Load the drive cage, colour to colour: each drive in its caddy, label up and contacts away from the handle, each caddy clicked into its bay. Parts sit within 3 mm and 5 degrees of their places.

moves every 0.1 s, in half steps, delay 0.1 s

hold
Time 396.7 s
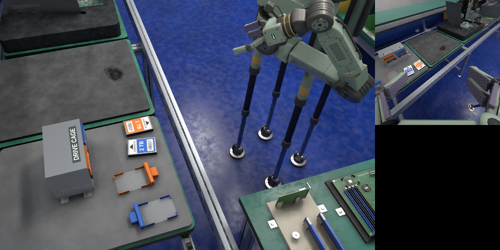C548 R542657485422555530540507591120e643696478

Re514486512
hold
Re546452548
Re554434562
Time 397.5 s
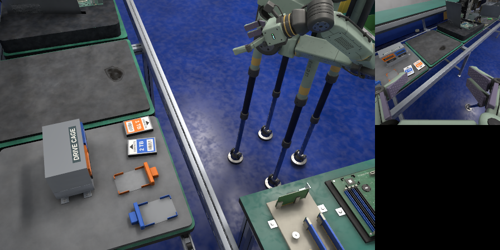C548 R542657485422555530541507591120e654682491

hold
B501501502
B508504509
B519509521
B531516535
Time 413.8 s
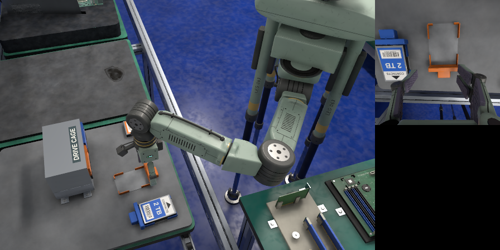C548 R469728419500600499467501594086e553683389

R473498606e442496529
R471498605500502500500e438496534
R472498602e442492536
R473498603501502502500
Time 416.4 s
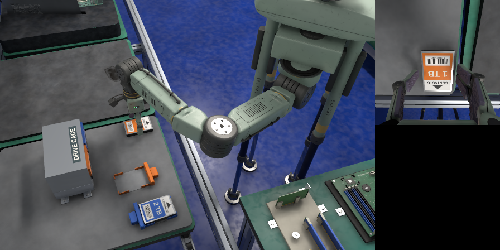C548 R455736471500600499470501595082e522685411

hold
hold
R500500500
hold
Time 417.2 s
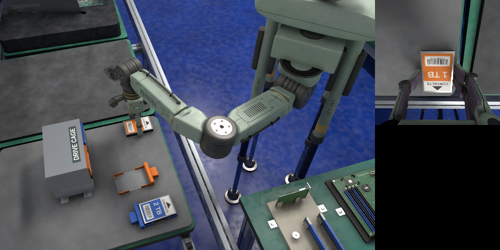C548 R455736471500600499470501595069e522685411

R500474497500496500500
R500466493500490500500e504476499
R501464482500472500500e511476492
R501468469500450500500e514476489
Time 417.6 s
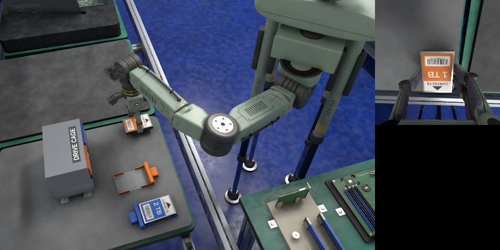C548 R455731469500600499461501592069e523682411

R499478453500426500500e523484480
R499492443500410500500e527488477
R500496437500400500500e528492474
R502496436500398500500e532490473
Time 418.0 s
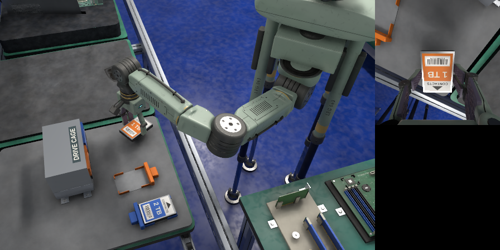C548 R455728459501600499420501561069e527679408

R502496433500394500500e529490475
R502498433500396500500e529490478
R502498433499394498500e530486480
R501498432499394498500e527488482
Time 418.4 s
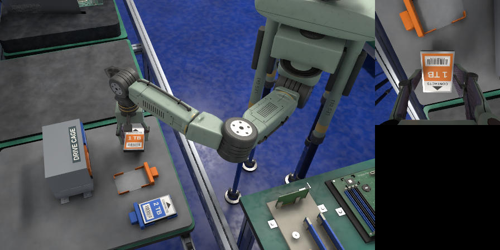C548 R456728444501600500402501480069e534677401

R501496432498392501500e527488482
R500498434498394501500e528488484
R500496434500394500500e525488486
R502496436500398500500e522490489
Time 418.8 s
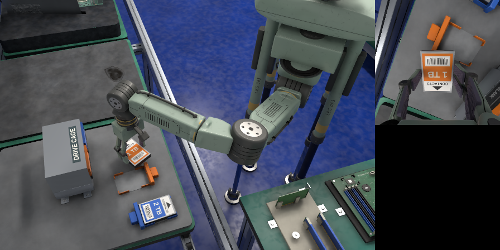C548 R456727429500600500445501416069e540674398

R502496436500398500500e520490490
R500498437500400500500e518490491
R500500444500412500500e517492492
R502506456500428500500e512496493
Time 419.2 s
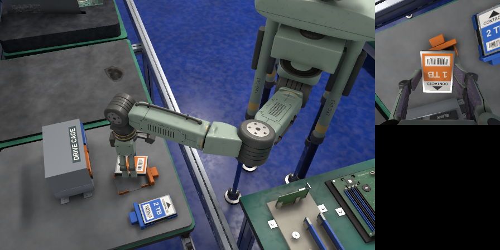C548 R456727417500600501512501401069e544672396

R501510472500452500500e509500496
R499510486500474500500
R499508496
R499504498
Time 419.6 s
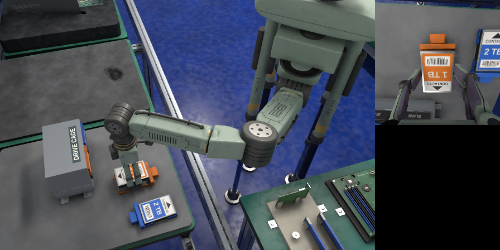C548 R456729412500600501536501407069e545673395

R500502500500500500500
hold
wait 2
R500502500
R500506500
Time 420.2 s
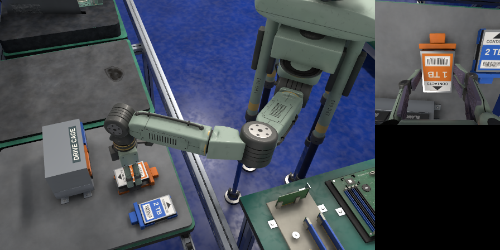C548 R456730412500600501536501407069e545673395

R500512500
R500516500
R500518500500498500500
R500516500
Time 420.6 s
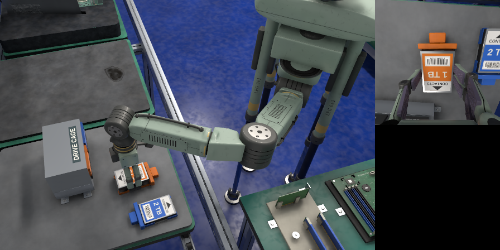C548 R456733412500600501536501407069e545675395

R500514500
R500510500
R500508500
R500504500
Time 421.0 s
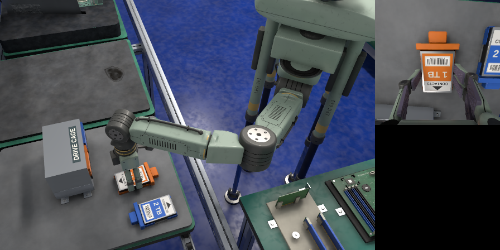C548 R456736412500600501536501407069e545677395

hold
hold
R500502500500500500513
hold
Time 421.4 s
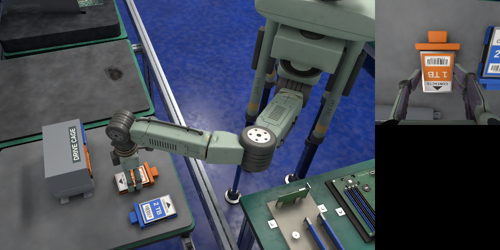C548 R456736412500600501536501407070e545677395

hold
hold
hold
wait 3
R500494500
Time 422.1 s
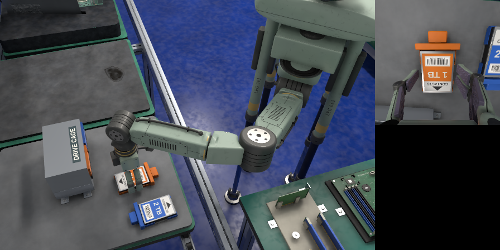C548 R456736412500600501536501407082e545677395

R502486499
R501474492e504482502
R500466480500500500472
R501466459
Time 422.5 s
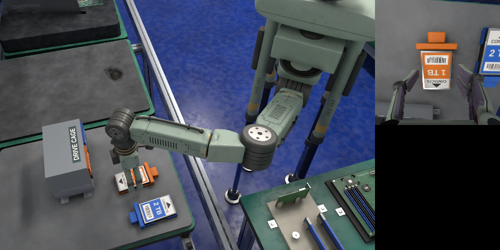C548 R456731411500600501537501407081e545674395

R504470436500502500500
R505476411
R504484399e506496498
R504490399e500498500
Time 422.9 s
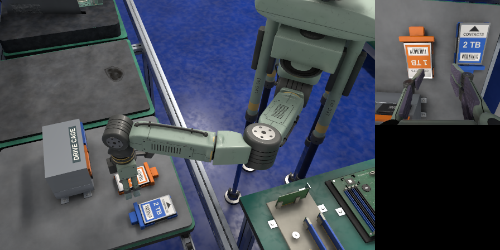C548 R457726397500600501536501407055e547674394

R505492408e496498501
R505498434497502500500
R502504453497502500500
R499508476
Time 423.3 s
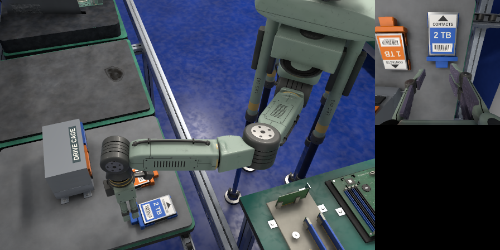C548 R458725379500600501535501406054e546673394

R500508490
hold
hold
hold
R500506500500500500496
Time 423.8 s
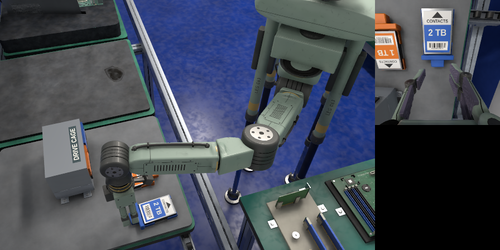C548 R458727377500600500535500406054e546675394

R500514500
R500524500
R500530500
R500530500
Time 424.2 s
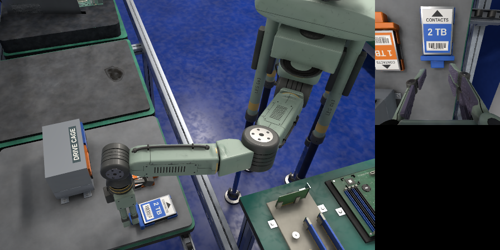C548 R458730377500600500535500406050e546677394

R500528500
R500526500
R500524500
R500516500
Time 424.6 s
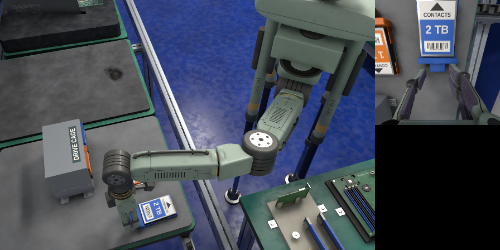C548 R458736377500600500535500406050e547680393

R500510500500500500474
R500506500
R500504500
hold
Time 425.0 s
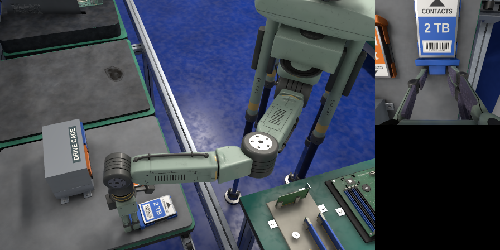C548 R458738377500600501535500406042e547681393

hold
R500494500
R500486503500502500500
R497476510500508500500e498484504
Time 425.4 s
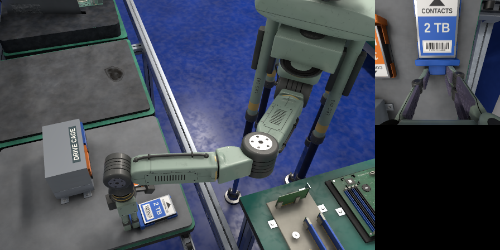C548 R458738377500600500535500406035e547680393

R494468522500516500500e490476507
R485468544502532499500
R477470565500548497500
R476478584500562497500
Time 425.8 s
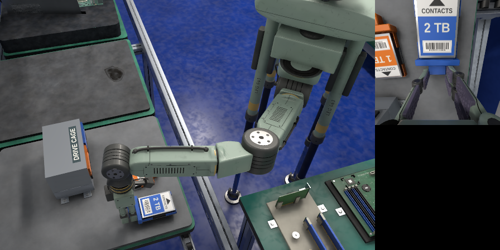C548 R456732382499600500523501403035e546677394

R477482595502572499500e479492516
R480486603502578499500e478490517
R484484605502582499500e478494517
R490484606502584499500e478496517
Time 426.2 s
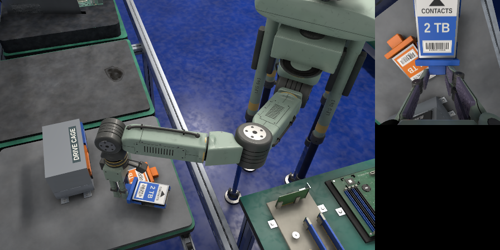C548 R451728404500600500466500406035e540675398

R498484600502584499500e481496515
R505484599500588497500e484494515
R511482600499594498500e481498515
R515482596500600500500e484500512
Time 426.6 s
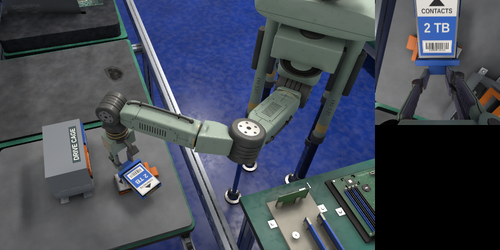C548 R451725425501600500416501445035e536675401

R519482588502602499500e490496510
R523482573500600497500e490496510
R522482566499600498500e487502510
R518482557500600500500e489502508
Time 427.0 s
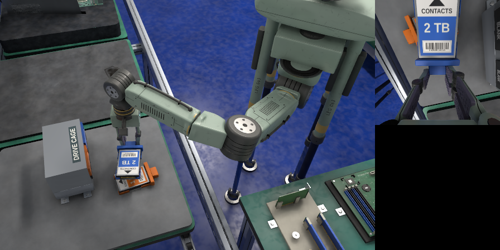C548 R455722443501600500401501516035e534675402

R515482546500600500500e489502508
R509482536500598500500e487504510
R502484526498592501500e486504511
R492486516498578501500e488498511
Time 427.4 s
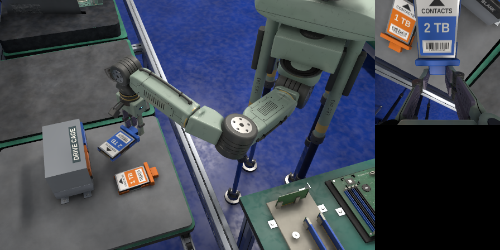C548 R458718452501600500437501578035e531676404

R485490506498556501500e487498512
R480494500498534501500e488498511
R479496496498516501500
R484498495
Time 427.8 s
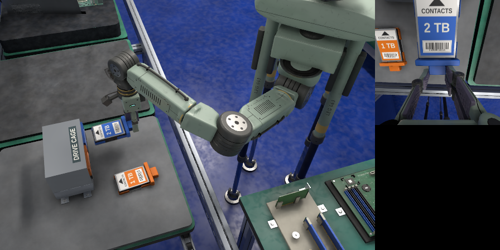C548 R454717453501600499469501595035e528675407

R489498498
R494498499500500503500
hold
hold
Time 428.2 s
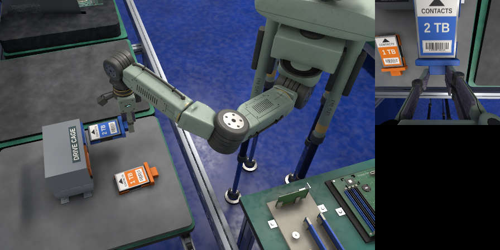C548 R452717453500600499470501596035e528675408

R499498498500500503500
R496500498
R490500497
R486500495
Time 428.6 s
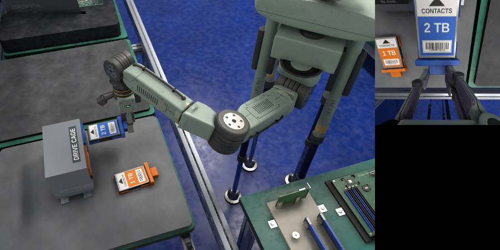C548 R451717452500600499471501596035e527676408

R482498493
R478498494
R471498492
R463498488500500503500
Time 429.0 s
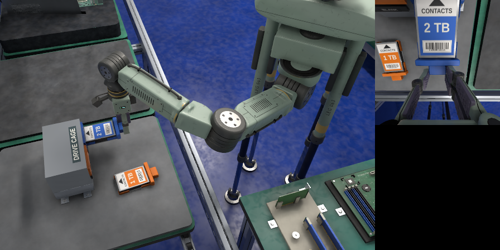C548 R447717451500600499470501596035e525676410

R456498485
R451500485
R450500483
R450498483
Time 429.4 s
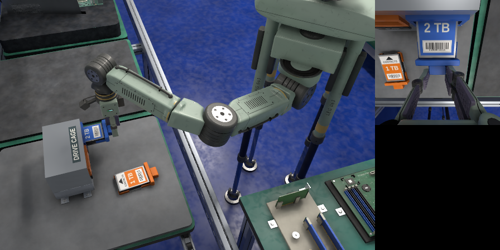C548 R437717448500600499471500596035e519676417

R451498485
R451498485e470492543
R458498487e473490541
R467498490e480492533
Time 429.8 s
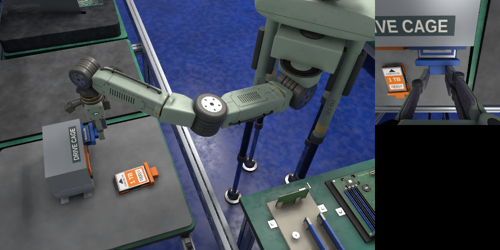C548 R427717445500600499471501596035e513675426

R476498491
R480498493
R482498493
hold
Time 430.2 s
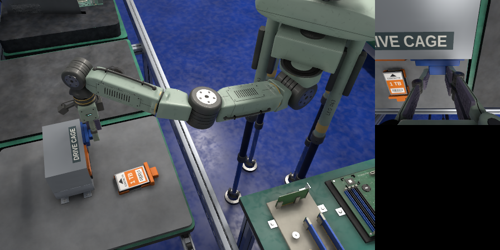C548 R424717444501600500471501596035e511675430

R489498496
R495498496
R502498499
R504498499
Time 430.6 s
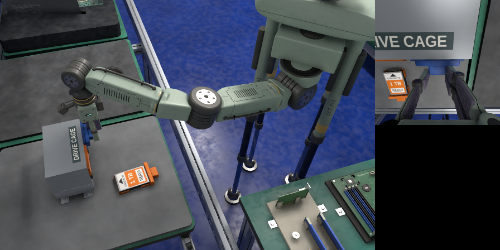C548 R424717444500600500471501596035e511675429

hold
R503498500
hold
hold
R503500500500500500517
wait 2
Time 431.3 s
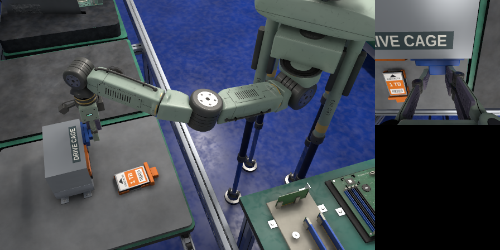C548 R424717444499600499471500596035e512675428

hold
hold
hold
hold
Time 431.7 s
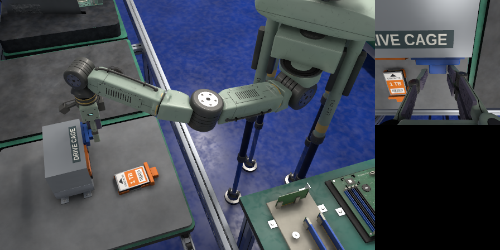C548 R425717444499600499471500596052e512675428

hold
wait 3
Re504480502
Re505468504
Re508464504
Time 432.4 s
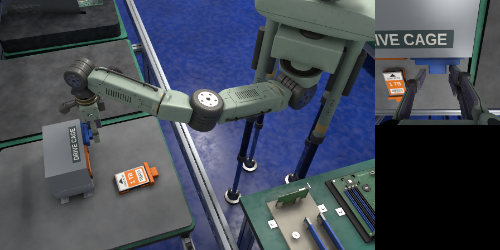C548 R425717444499600499471501596052e513672428

R500498500500500500500
hold
hold
R507500502
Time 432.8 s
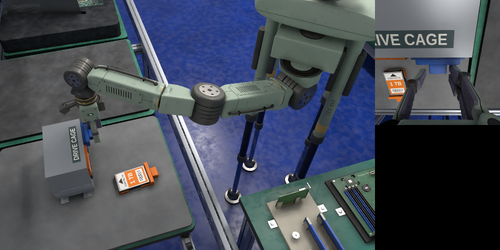C548 R425717444499600499471501596052e513670428

R515500504
R531498501498500504500
R546500498497500510503
R563504487495498519500e576476412
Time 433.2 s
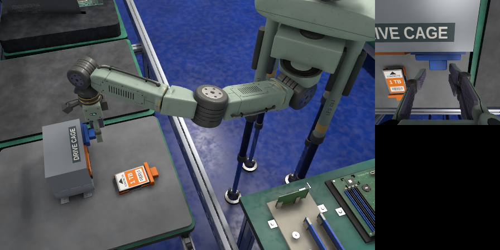C548 R429717444497600498471501596052e519668420

R576508475491496527500e605470400
R585514460489496536500e620490394
R590516449487496542500e633516394
R587516446487496545500e638518410
